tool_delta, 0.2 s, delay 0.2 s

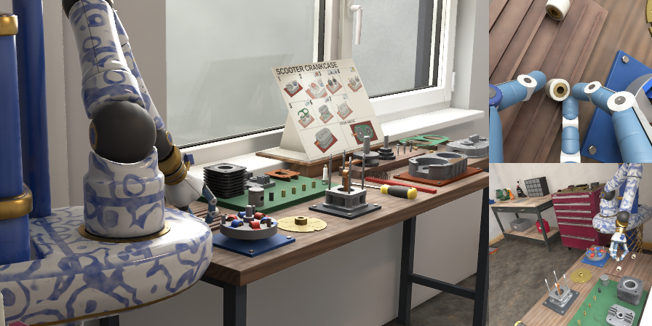R -88 546 1801, 39 81 44, 74 0 -67, 22, tips 0 -37 147, 8 5 147, -9 5 147. Base. Camera 567, 0 22 98, 100 -1 0

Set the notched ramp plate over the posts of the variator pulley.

R499500502500500500493t500509500i497498499m504498499 B500500500
